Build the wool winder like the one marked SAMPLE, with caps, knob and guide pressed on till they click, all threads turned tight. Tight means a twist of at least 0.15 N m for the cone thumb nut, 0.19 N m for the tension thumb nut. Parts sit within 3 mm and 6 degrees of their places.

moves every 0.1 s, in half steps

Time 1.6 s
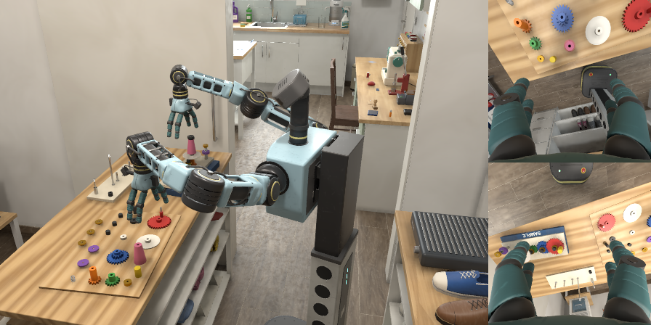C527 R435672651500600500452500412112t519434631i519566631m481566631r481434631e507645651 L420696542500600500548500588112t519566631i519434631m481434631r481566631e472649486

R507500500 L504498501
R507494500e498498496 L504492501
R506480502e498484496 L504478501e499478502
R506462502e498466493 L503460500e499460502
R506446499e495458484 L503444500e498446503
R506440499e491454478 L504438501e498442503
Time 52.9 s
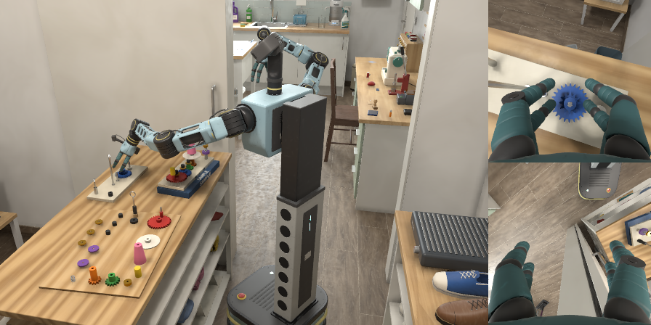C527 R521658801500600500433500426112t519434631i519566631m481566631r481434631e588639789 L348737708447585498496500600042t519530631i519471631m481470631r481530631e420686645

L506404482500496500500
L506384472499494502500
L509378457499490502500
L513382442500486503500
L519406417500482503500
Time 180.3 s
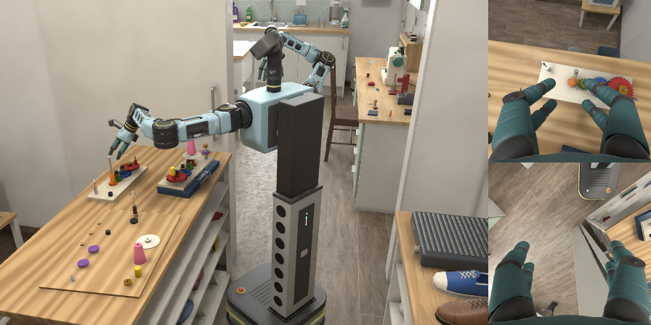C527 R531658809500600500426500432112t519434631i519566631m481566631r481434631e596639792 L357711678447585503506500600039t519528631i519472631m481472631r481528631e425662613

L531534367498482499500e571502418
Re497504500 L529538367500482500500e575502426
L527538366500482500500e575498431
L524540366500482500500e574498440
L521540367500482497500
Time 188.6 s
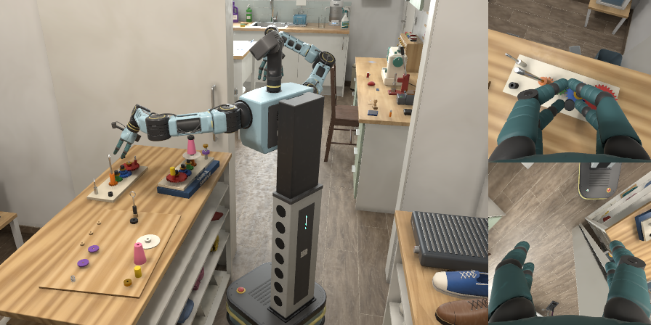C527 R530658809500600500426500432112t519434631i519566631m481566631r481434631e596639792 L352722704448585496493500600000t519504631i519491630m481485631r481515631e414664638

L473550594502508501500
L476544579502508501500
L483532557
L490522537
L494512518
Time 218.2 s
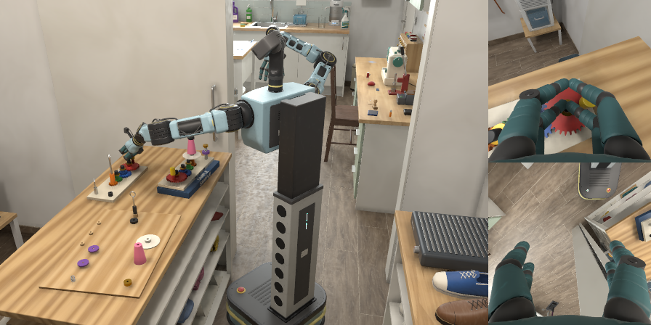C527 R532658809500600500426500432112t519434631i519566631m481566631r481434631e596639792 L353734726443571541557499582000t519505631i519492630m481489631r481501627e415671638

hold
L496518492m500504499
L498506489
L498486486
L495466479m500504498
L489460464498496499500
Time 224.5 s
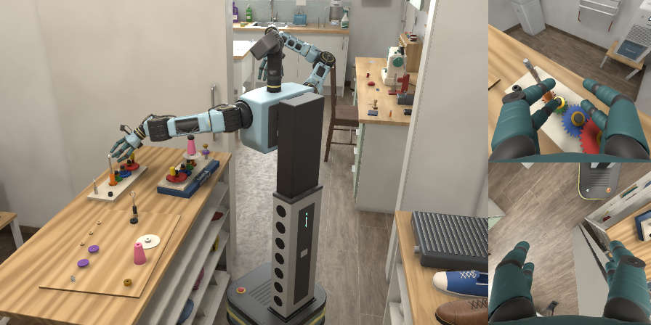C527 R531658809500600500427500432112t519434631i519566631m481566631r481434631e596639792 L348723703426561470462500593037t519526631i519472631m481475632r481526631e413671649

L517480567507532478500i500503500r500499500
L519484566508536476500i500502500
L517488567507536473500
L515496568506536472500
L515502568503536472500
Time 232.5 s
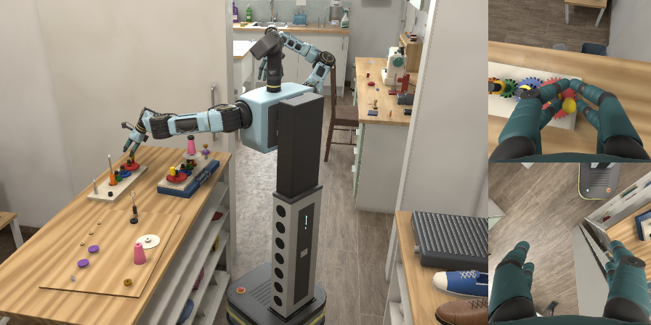C527 R531658809500600500427500432112t519434631i519566631m481566631r481434631e596639792 L354732731447585504508500600000t519507630i519493630m481482631r481517631e413672659

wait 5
L502498497500502500500
hold
hold
hold
hold
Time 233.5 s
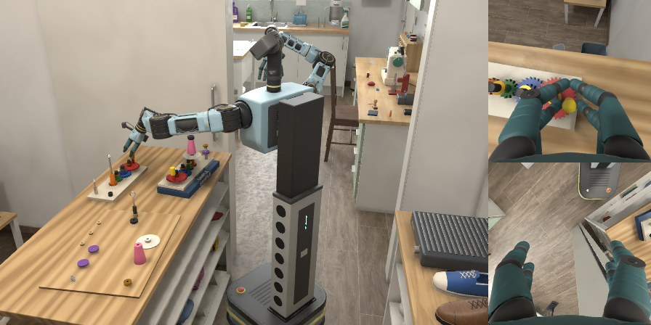C527 R531658809500600500426500432112t519434631i519566631m481566631r481434631e596639792 L354732731447585505509500600000t519507630i519493630m481482631r481517631e413672659

hold
L498500499
L497500500
L494498501
L494498501
hold
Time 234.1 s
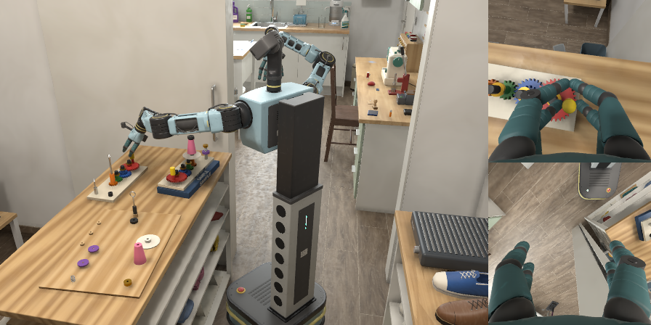C527 R531658809500600500426500432112t519434631i519566631m481566631r481434631e596639792 L353732732447585505509500600000t519507630i519493630m481482631r481517631e413672660

hold
hold
hold
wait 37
L498500499
hold
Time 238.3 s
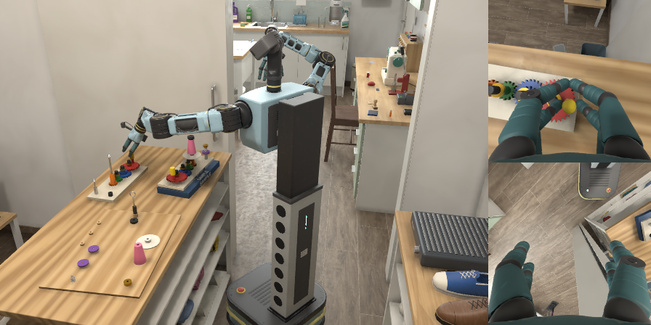C527 R531658809500600500426500432112t519434631i519566631m481566631r481434631e596639792 L353732732447585505509500600000t519507630i519493630m481482631r481517631e413672660

hold
L498498499
hold
hold
hold
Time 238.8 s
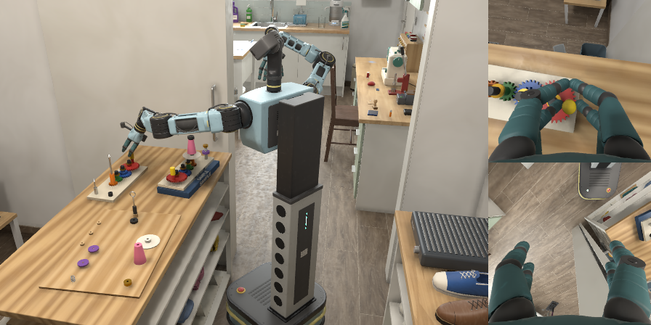C527 R531658809500600500426500432112t519434631i519566631m481566631r481434631e596639792 L353732732447585505509500600000t519507630i519493630m481482631r481516631e413672660

hold
hold
hold
hold
hold
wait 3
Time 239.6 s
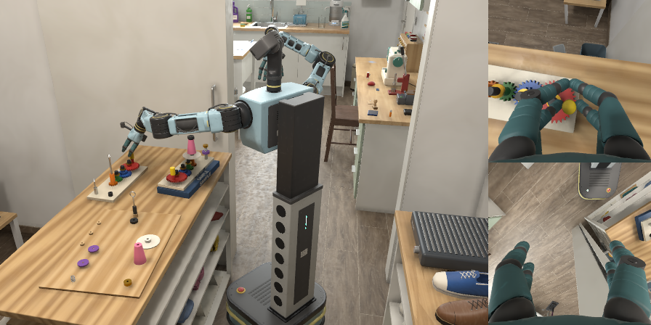C527 R531658809500600500427500432112t519434631i519566631m481566631r481434631e596639792 L353732732447585505509500600000t519507630i519493630m481482631r481516631e413672660

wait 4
Lr500496499
Lt500503500i500497499m500501499r500499499
Lt500512501i500489501m500497500r500504500
Lt500517501i500484501m500494500r500507500
L501490498i500485501m500494501r500507500
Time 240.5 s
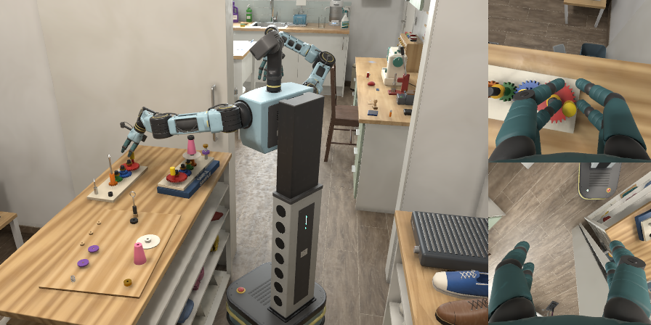C527 R531658809500600500427500432112t519434631i519566631m481566631r481434631e596639792 L353732732447585505509500600020t519519631i519483631m481479631r481521631e413672660

L502480497
L503466490m500498500
L502458477
L503460455
L504468438
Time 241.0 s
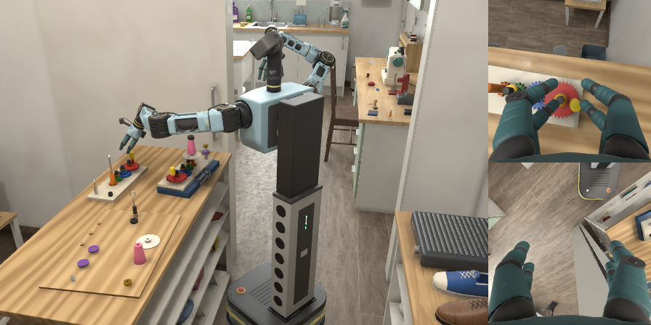C527 R531658809500600500427500432112t519434631i519566631m481566631r481434631e596639792 L353725728447585505509500600032t519524631i519476631m481476631r481524631e413670656

L502480437
L502490447
L502496467
hold
L502498494
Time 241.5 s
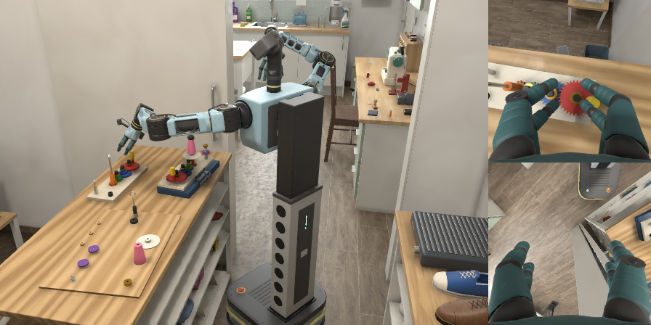C527 R531658809500600500426500432112t519434631i519566631m481566631r481434631e596639792 L353723720447585505509500600032t519524631i519476631m481476631r481524631e413668647

hold
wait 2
Lt500502501i500498501m500498501r500502501
Lt500512503i500488503m500487503r500512503
Lt500527503i500473503m500472503r500527503
Lt500536500i500464500m500463500r500536500
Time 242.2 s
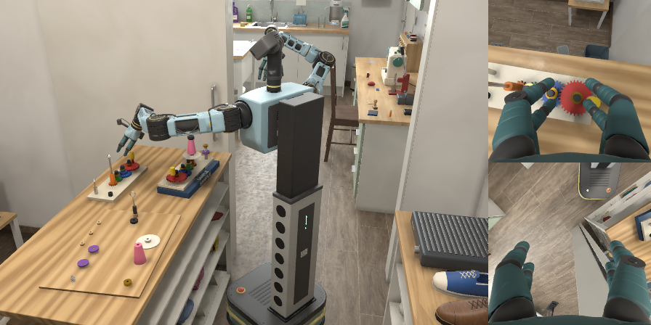C527 R531658809500600500426500432112t519434631i519566631m481566631r481434631e596639792 L353723719447585505509500600053t519535634i519466634m481466634r481534634e413668647

Lt500531497i500468498m500468498r500532498
Li500479496
hold
hold
Lm500498499r500502499
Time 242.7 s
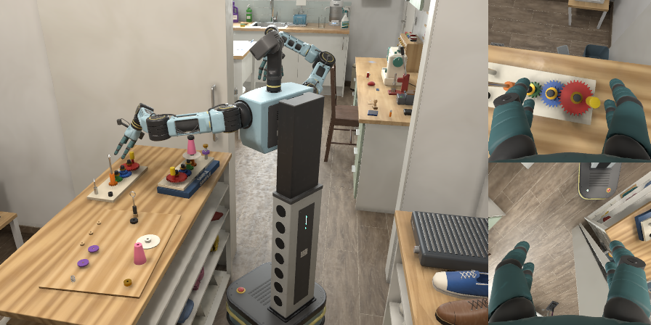C527 R531658809500600500426500432112t519434631i519566631m481566631r481434631e596639792 L353723719447585505509500600112t519566631i519435631m481435632r481565632e413668647

L500496493t500488500i500512500m500511499r500489499
L501490481500498500500
L503482462500494500500i500512500r500489500
L504472438500492500500t500490499i500511499m500510499r500490499
L504468414500490500500t500490499i500511499m500511499r500489499
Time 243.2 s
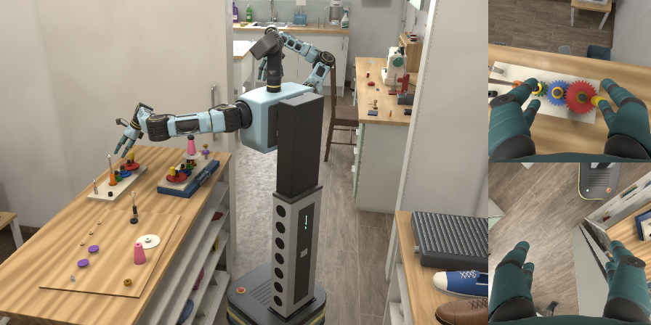C527 R531658809500600500427500432112t519434631i519566631m481566631r481434631e596639792 L353721714447585503506500600089t519553631i519448631m481446631r481553631e413667642

L505466392500488500500t500489495i500511494m500512495r500489496
L505470379500486500500t500488487i500513487m500513488r500488488
L505476372500484500500t500484483i500517483m500517483r500483483
L506486370498484499500t500494498i500505500m500506500r500494499
L507496373498484499500t500500499i500503496m500504495r500497495
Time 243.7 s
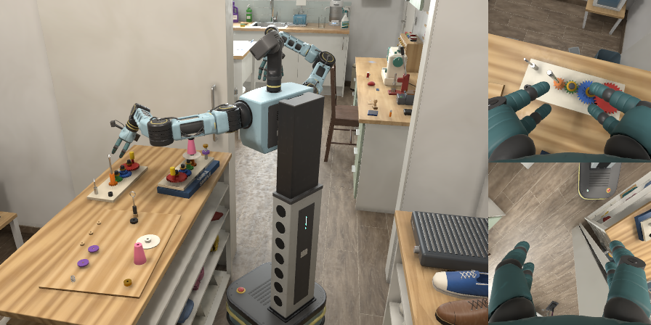C527 R531658809500600500426500432112t519434631i519566631m481566631r481434631e596639792 L354715690447585499497499600049t519532618i519467619m481467619r481534619e419664623

L505504382498484499500t500499498i500500498m500501498r500499498
L504510396500486500500t500496495i500505496m500504496r500496496
L505512419500490500500t500497495i500502495m500502495r500497495
L504512444t500501500i500500499m500500499r500499499
L503508465498496499500t500497499i500505497m500506497r500494497
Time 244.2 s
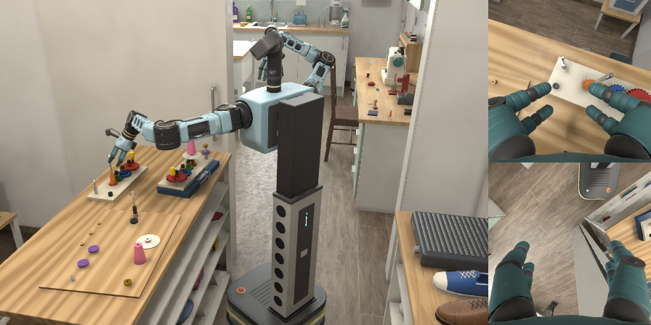C527 R531658808500600500426500432112t519434631i519566631m481566631r481434631e596639792 L355717670447585494488499599046t519532616i519469616m481468616r481532617e427662610

Lt500499499i500500499m500501499r500500499
Lt500495498i500505498m500505498r500495498
Lt500500498i500499499m500498499r500502499
Lt500499499i500503498m500503498r500497498
Lt500502500i500498500m500498500r500502500
Lt500498499i500503498m500503498r500497498
L503498500t500500499i500499499m500499499r500500499
hold
L504498501m500499499r500501499
hold
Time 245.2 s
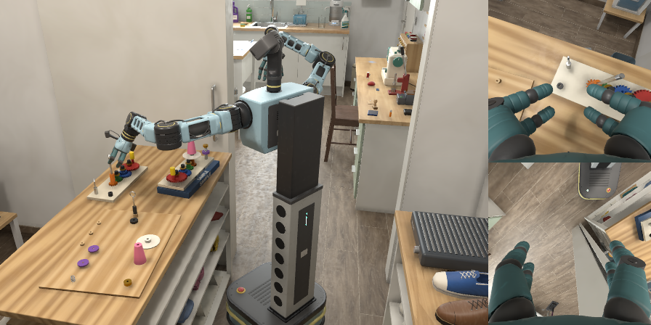C527 R530658809500600500426500432112t519434631i519566631m481566631r481434631e596639792 L355718668448585493487500599042t519529613i519471613m481471613r481528613e428662610

hold
hold
B498503501
B492512505
B484525510
B476536515
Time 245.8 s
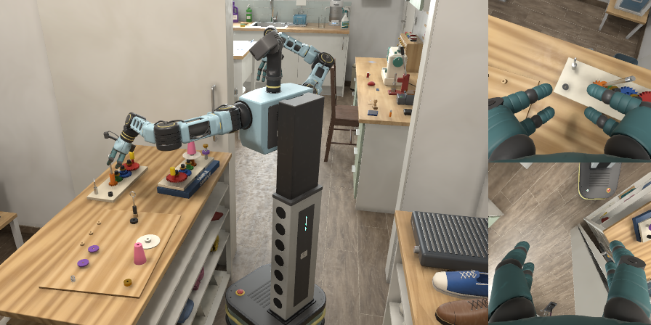C527 R528659805500600499427499431112t519434631i519566631m481566631r481434631e593639787 L355717661447585491485501599042t519529613i519471613m481471613r481529613e428662602

B471544518
B469547519
B470545519
B474539517
B481530512
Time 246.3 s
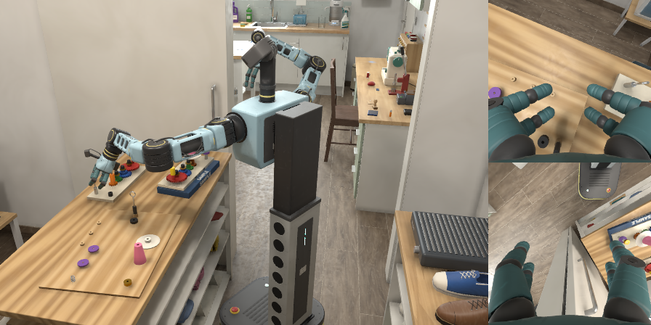C527 R512658772501600500432501426112t519434631i519566631m481566631r481434631e579639762 L349718618448585489479500598042t519529613i519471613m481471613r481529613e427662567

B489517507
hold
hold
hold
hold
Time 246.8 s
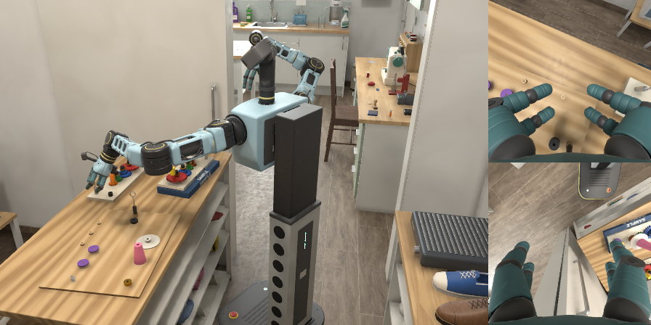C527 R510659770500600499433500426112t519434631i519566631m481566631r481434631e577639758 L349717613448585488478500597042t519529613i519471613m481471613r481529613e427662561

hold
hold
hold
hold
hold
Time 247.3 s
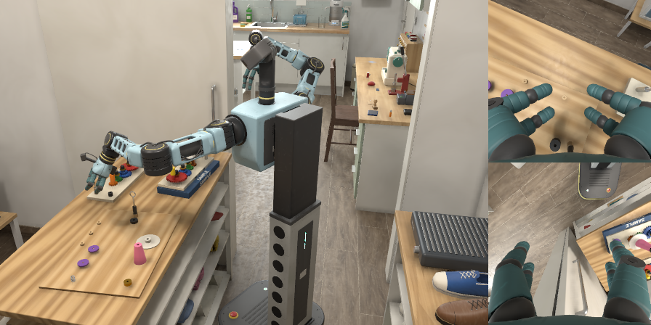C527 R510658768500600500433500425112t519434631i519566631m481566631r481434631e577639758 L349718612448585488477500597042t519529613i519471613m481471613r481529613e427662561

hold
hold
hold
L504500488500498500500
L506504475
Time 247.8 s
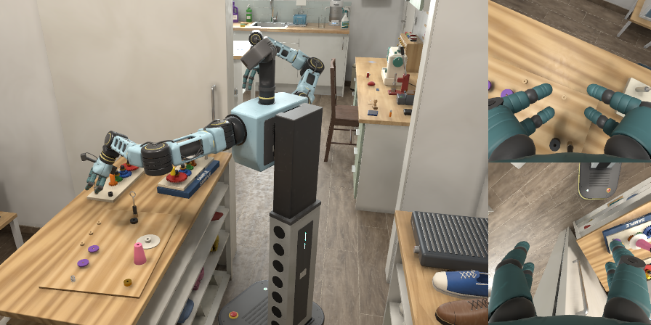C527 R510658768500600500433500425112t519434631i519566631m481566631r481434631e577639758 L349718611448585488477500597042t519529613i519471613m481471613r481529613e427662561

L508510452500494500500
L509516430500492500500
L513526408500488500500
L514534396500488500500
L516544390500486500500
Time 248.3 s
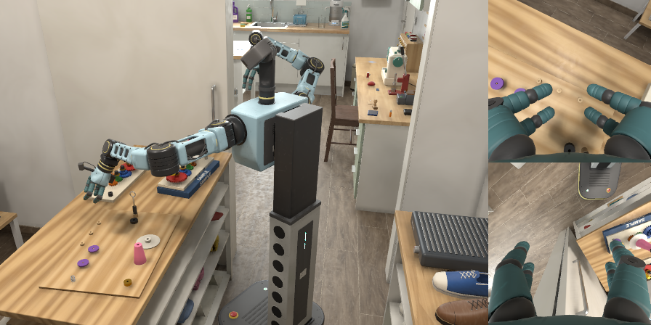C527 R510658768500600500433500425112t519434631i519566631m481566631r481434631e577639758 L351722597449585485471500596042t519529613i519471613m481471613r481529613e434660555

L515552389500486500500
L515558392500486500500
L516562395500488500500
L516566400500488500500e522498487
L513566408500490500500e517500490
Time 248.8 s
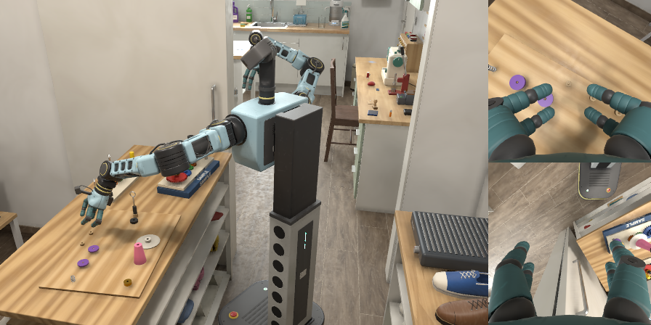C527 R510658769500600500433500425112t519434631i519566631m481566631r481434631e577639758 L353734574451585480463500593042t519529613i519471613m481471613r481529613e442658550

L513560422500490500500e509504494
L510550436499492502500
L509538454
L507526470500496500500
L503512485500498500500
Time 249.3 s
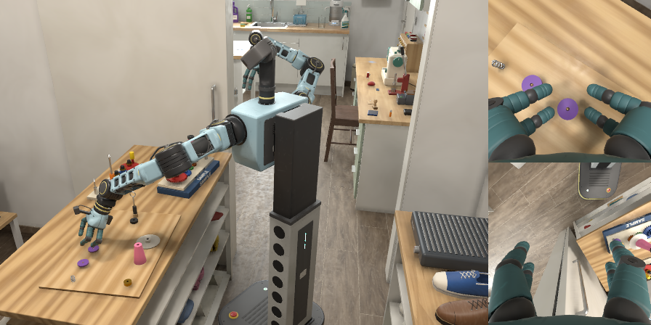C527 R510658768500600500433500425112t519434631i519566631m481566631r481434631e577639758 L355745562452585478458500591042t519529613i519471613m481471613r481529613e442658549

L503504492
hold
hold
hold
L503506502
L505516506
